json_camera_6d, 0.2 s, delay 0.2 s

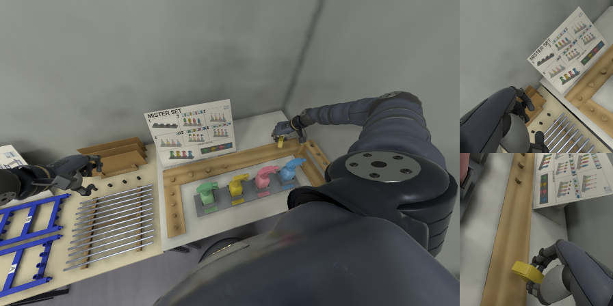R 279 -74 893, 22 40 89, -95 -10 28, 18, tips 15 29 124, 24 62 126, 5 62 125, -10 42 56, -22 42 51. L -405 81 497, 0 56 83, 5 83 -55, 24, tips 16 -20 106, 17 -74 107, 6 -44 74, -10 -40 66, -21 -39 59. Base. Head -31 56. Camera 800, 0 -56 -83
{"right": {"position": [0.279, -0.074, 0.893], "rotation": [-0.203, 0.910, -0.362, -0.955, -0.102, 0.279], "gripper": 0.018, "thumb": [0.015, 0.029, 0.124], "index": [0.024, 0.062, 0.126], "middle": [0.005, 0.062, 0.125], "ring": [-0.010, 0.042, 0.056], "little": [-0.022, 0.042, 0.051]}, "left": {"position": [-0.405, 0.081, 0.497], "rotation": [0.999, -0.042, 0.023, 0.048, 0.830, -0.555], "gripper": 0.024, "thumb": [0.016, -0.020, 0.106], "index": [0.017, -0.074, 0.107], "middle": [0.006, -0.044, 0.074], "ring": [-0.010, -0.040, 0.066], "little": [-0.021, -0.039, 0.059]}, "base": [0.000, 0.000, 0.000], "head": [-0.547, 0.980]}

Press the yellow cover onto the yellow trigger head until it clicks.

{"right": {"position": [0.255, -0.062, 0.867], "rotation": [-0.292, 0.888, -0.355, -0.925, -0.168, 0.340], "gripper": 0.003, "thumb": [0.019, 0.059, 0.112], "index": [0.021, 0.045, 0.120], "middle": [0.005, 0.046, 0.118], "ring": [-0.011, 0.042, 0.057], "little": [-0.021, 0.041, 0.051]}, "left": {"position": [-0.404, 0.082, 0.496], "rotation": [0.999, -0.042, 0.023, 0.048, 0.831, -0.554], "gripper": 0.024, "thumb": [0.016, -0.020, 0.106], "index": [0.017, -0.074, 0.107], "middle": [0.006, -0.044, 0.073], "ring": [-0.010, -0.040, 0.065], "little": [-0.021, -0.039, 0.059]}, "base": [0.000, 0.000, 0.000], "head": [-0.547, 0.979]}
